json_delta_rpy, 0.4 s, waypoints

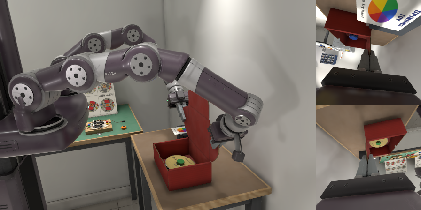R 572 -207 171, -9 69 -72, -99 -11 1, 7. L 543 81 155, 9 -78 -62, 99 11 0, 7. Base. Camera 308 -913 543, 12 95 -30, 99 -14 -7

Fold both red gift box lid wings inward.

{"right": {"position": {"x": -9.6, "y": 3.4, "z": 0.0}, "rotation": {"roll": 0.1, "pitch": 0.6, "yaw": -11.8}, "grip": 0.00}, "left": {"position": {"x": -8.8, "y": -4.8, "z": 0.0}, "rotation": {"roll": 0.0, "pitch": -0.5, "yaw": 11.8}, "grip": 0.00}, "base": {"forward": 0.1, "left": 0.1, "turn_left": 0.0}}
